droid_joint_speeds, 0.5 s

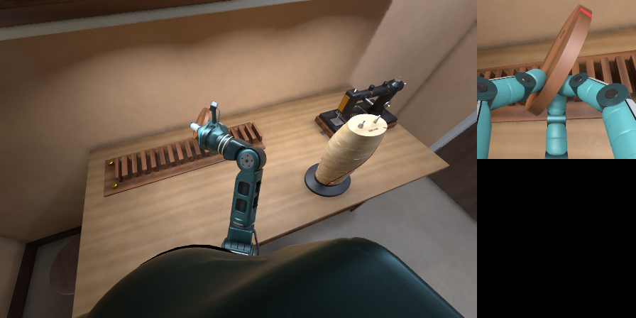R joints 47 16 121 74 -73 100, 538 -224 275, 87 -12 -48, -43 -67 -61, 4, tips 0 -19 152, 5 3 151, -5 3 150. Torso joints 661. Base. Head -36 54. Camera 89 -43 747, 48 -35 -81, -59 -81 0

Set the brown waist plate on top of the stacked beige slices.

[0.72, -0.07, 0.03, 0.53, 0.26, -0.02, 0.79, 0.000, 0.000, 0.000, 0.000, 0.000, 0.000, 0.000, 0.000, 0.000, 0.000, 0.000, 0.000, 0.000, 0.00, 0.00]
